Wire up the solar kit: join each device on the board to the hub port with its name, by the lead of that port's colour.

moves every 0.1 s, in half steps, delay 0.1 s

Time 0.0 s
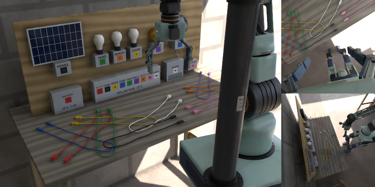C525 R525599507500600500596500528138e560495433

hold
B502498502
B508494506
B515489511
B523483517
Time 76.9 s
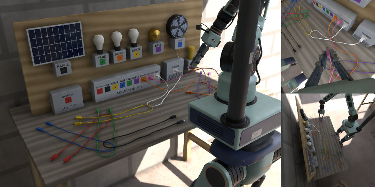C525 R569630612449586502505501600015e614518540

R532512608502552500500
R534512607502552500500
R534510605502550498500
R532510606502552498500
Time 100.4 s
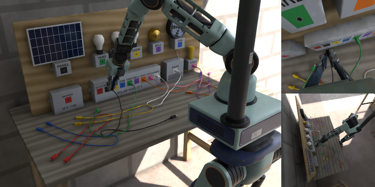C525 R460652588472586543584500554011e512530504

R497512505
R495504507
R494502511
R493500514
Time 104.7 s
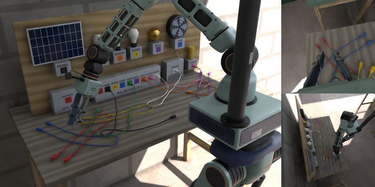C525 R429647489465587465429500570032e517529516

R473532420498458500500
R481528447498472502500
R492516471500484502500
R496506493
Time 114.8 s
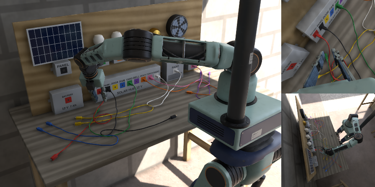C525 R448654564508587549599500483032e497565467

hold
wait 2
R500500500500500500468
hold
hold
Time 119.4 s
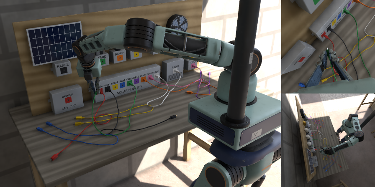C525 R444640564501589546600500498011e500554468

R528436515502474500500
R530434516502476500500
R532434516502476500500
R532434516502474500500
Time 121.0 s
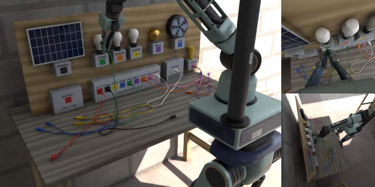C525 R457596585473586543584500554011e524515485

hold
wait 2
R500520500
R500540500
R498556500
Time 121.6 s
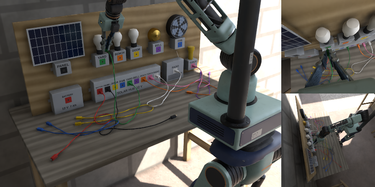C525 R457599585473586542584500554011e523516486

R498560500
R500554500
R500542500
R498526502
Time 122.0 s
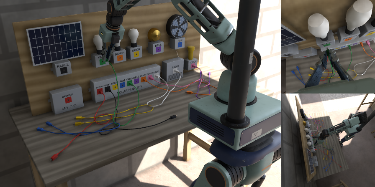C525 R457611586473586543584500554011e520518488

R497516505
R493506507
R494500511498500502500
R493498514
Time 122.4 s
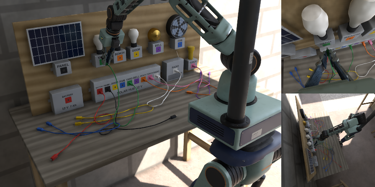C525 R456614587473586542584500554011e519520490

R491498514
R489500517
R488500519
R486500523e486516511
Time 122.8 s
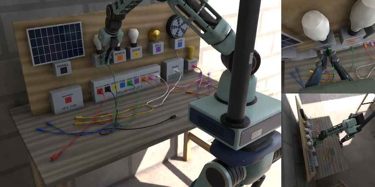C525 R454614590473587541584501554011e518522493

R483500526
R482502524
hold
hold
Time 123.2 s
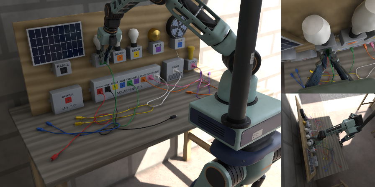C525 R453614591474588540584500554011e516524494

R493500507
R500500500505500503521
R500500498
hold
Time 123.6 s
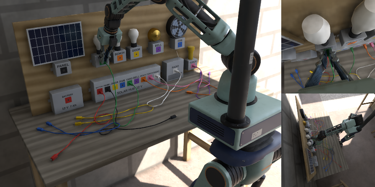C525 R453614591473587542584500554017e517522492

hold
hold
hold
R502500500
R502496498
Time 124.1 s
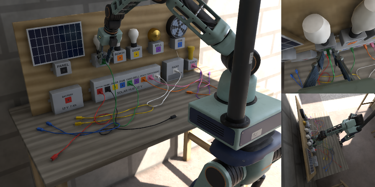C525 R453614591472586542584501554032e517522492

R504482481500498500500
R504468460500496500500
R483476436500490500500
R455496421500484500500
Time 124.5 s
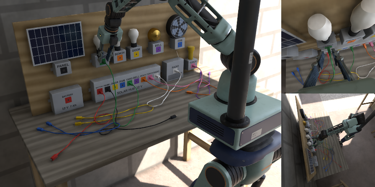C525 R454610585471586541583501556032e521518487

R431518424500482498500
R421528432500480498500e475524479
R420540439500480500500e471530486
R421544441500480500500e472532493
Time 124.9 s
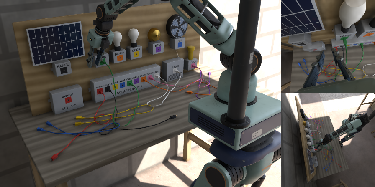C525 R439614568466587537574500567032e517522482

R422546440500480500500e471534496
R422548440498480502500e471536498
R423548442498480502500e471538500
R423548444500482502500
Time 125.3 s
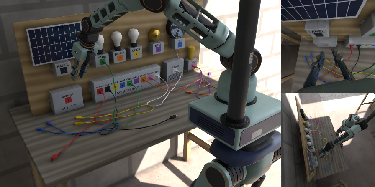C525 R422624555461587531563500578032e510531481

R423550444500482502500
R422552440500480500500
R425550442500480500500
R425552444500482502500
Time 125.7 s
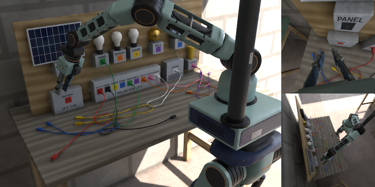C525 R405636542458587526551500586032e503542481

R430558449498482502500
R435564452498484502500
R450556465500488502500
R466544474500492502500
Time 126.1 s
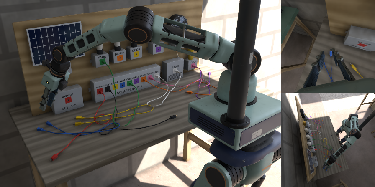C525 R391649531455587520541500591032e497557483

R483524489
hold
R500498500500498500500
R502500500500498500500
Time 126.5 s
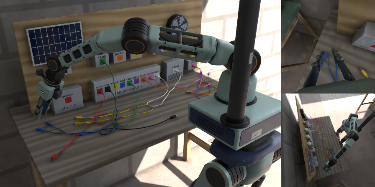C525 R388653528454587519538500592032e496560483

R500500500
hold
hold
hold
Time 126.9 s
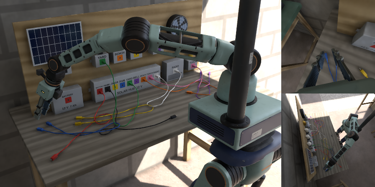C525 R388653528454587519538500593032e496560483

R497526484
R494552473
R496560472e489540486
R497548486500500500500e494534491
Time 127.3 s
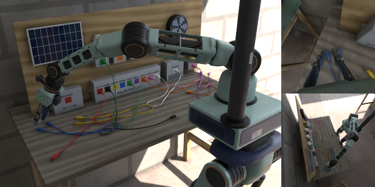C525 R387662524454587519538500593032e495566481

R499532494e496524499
R500518498e498512500
R500506500
hold
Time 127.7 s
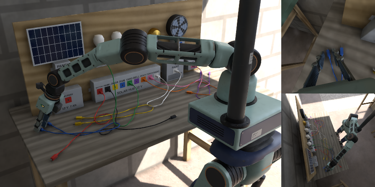C525 R387666523454587519537500593032e494569481

hold
R500500500500500500468
hold
hold
hold
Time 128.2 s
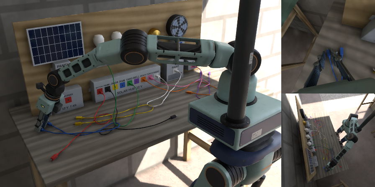C525 R387666523454587519537500593012e494569481

hold
hold
hold
hold
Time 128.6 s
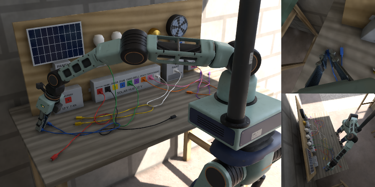C525 R387666523454587519537500593011e494569481

R507474496
R516442491500502500500
R523412483500504500500
R527400482500506498500
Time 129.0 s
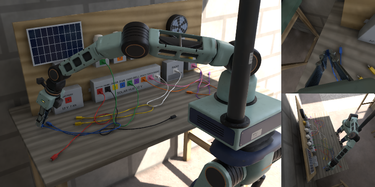C525 R390656521453586519539500592011e497559477

R531394483500506498500
R538396488500506498500e534426465
R550404496500508498500
R564412505500510498500
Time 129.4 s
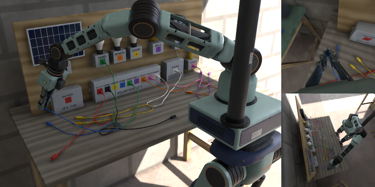C525 R398633519455587521543501590011e505541470

R579430519500514498500
R590446531500516498500
R596472540500516498500
R601490547499516496500
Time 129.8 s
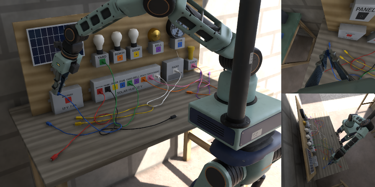C525 R417621525457587525552501585011e517525467

R601506553499516496500e537462501
R599514553500516498500
R599518555502516498500
R597518554502516498500
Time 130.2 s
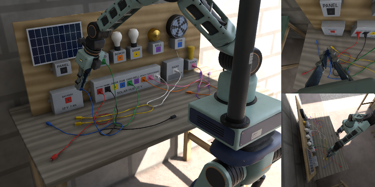C525 R439623537461587530562501579011e525516470

R596518552500516498500
R598518551500516498500
R597518554500516498500
R597518554500516498500
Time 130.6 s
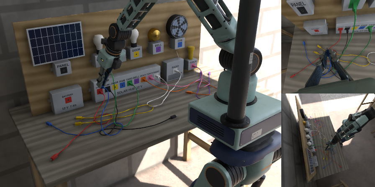C525 R460627548465587534571501571011e532510477

R593518557500516498500
R589518564500514498500
R573516577500514498500e510494557
R557516590500514498500e498504562
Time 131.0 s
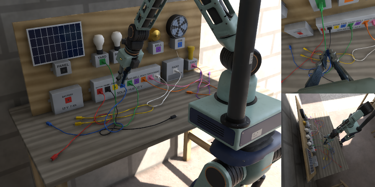C525 R477631561469588537577500564011e536506485

R535514601500512500500e485514566
R514510607500510500500e477524566
R496508609500508500500e466534562
R483506606500506500500
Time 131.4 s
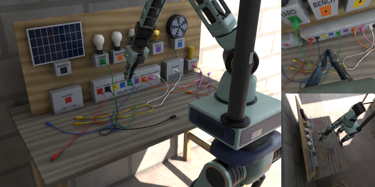C525 R482634586473588539583500556011e531511503

R481504586
R484502562502502502500
R490500533502502502500
hold
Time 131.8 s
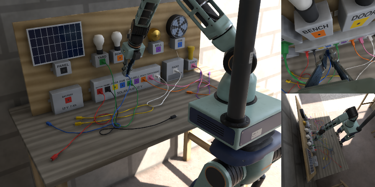C525 R479635600474588540584500555011e526517510

hold
hold
R500500500
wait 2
R500520502
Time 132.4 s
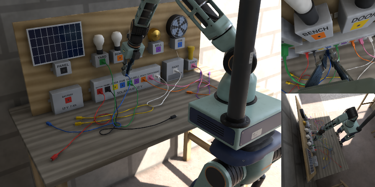C525 R479635600474588540584500554011e526517510

R500542502
R498556502
R498560502
R500554502
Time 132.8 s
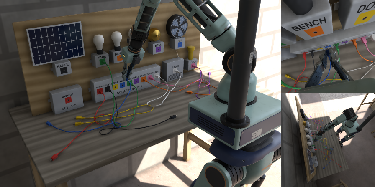C525 R479644600474588540584500554011e524522517

R500544502
R498526502
R497514505
R495506507
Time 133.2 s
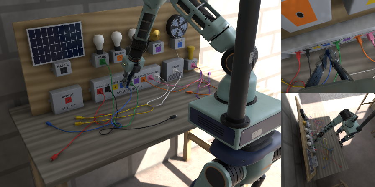C525 R478652601474588540584500554011e524525522

R492502510
R491498514
R491498516
R489500517
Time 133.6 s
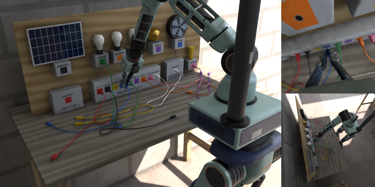C525 R477653604474588540584500554011e522527522

R488500519502500500500
R485500526
R483500528
R486500523
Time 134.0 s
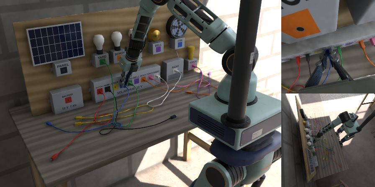C525 R475653605475589538584500555011e520530522

hold
hold
R494500511
R498500502507500505521
